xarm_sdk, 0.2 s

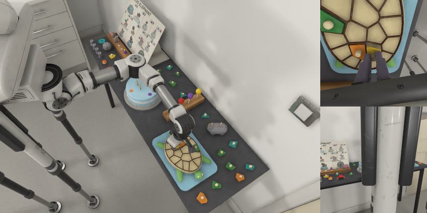R 714 -166 853, -7 9 -99, -81 -59 0, 11. Base. Camera 567 -597 1828, 9 56 -83, 99 -16 0
arm.set_servo_cartesian([713.8, -166.0, 853.2, 179.7, 6.6, -53.7])
arm.set_gripper_position(84)
base.move(0.0, 0.0, 0.0)

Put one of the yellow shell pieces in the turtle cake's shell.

arm.set_servo_cartesian([713.7, -166.1, 850.8, 179.7, 6.5, -53.5])
arm.set_gripper_position(0)
